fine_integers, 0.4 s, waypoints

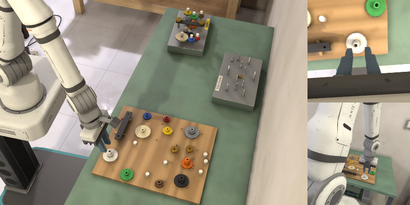R 408 -120 933, 20 -1 -98, -9 -100 -1, 22. Base. Camera 711 -699 1893, -15 63 -76, 97 23 0
40842,-11975,93300,31211,-1389,3211,2200,0,0,0

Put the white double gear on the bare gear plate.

41866,-11431,88959,31184,-1378,3289,2200,0,0,0
